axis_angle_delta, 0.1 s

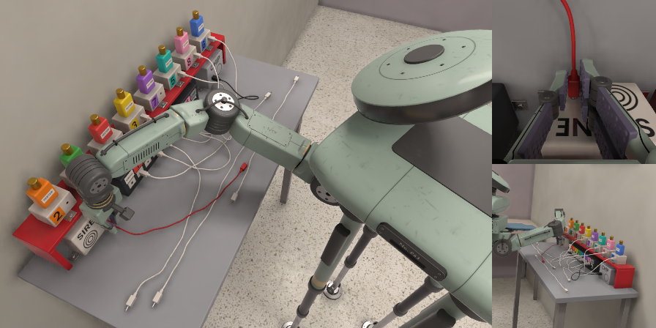R 555 515 50, 13 6 -99, -41 91 0, 13. Base. Camera -11 538 894, 45 -40 -80, -67 -74 0

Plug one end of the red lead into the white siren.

position: 1.0 0.4 0.0; rotation: 0.58 -0.81 -0.12 0.9; gripper: 0.0
